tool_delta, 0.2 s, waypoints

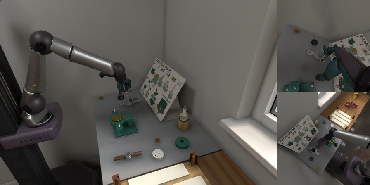R -129 548 941, 0 100 -1, 12 1 99, 78, tips 15 0 125, 24 93 125, 6 93 125, -10 40 66, -21 39 60. Base. Camera 700, -3 50 87, 100 5 0

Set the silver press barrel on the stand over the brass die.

R495586501500499462499t500500500i500499500m500500500r500499499l500500500 B500500500
